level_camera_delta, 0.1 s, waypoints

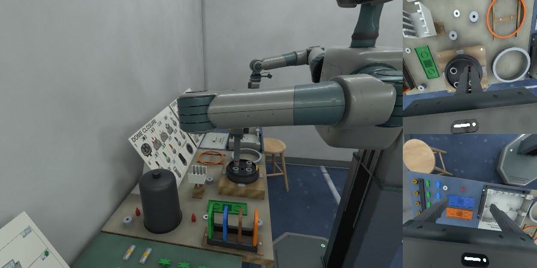R 328 432 1351, 0 100 0, -22 0 -98, 128. L 135 484 805, 0 100 0, 22 0 97, 6. Base. Camera 601, -2 41 91, 100 4 0

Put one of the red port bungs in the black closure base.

R499500501500500500500 L499504500501500499494 B500500501
